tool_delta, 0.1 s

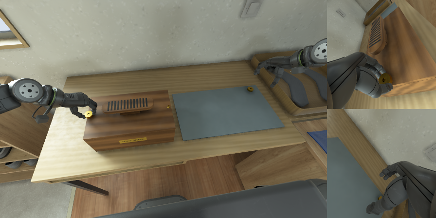R 407 405 441, -1 100 0, -40 0 92, 68, tips 12 -1 105, 20 79 106, 5 80 105, -8 34 56, -18 33 50. L -296 476 318, -1 100 3, -87 1 -50, 22, tips 17 -22 104, 18 -56 105, 4 -55 104, -9 -36 47, -18 -35 43. Base. Head -9 54. Camera 1495, 0 81 58, 100 0 0

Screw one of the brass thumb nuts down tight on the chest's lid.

R500500500500500500499i500499500m500500500r500500500l500500499 L500500500501500525485t491473489i499517494m500512494r500501500l500500500 B500500500 E501500
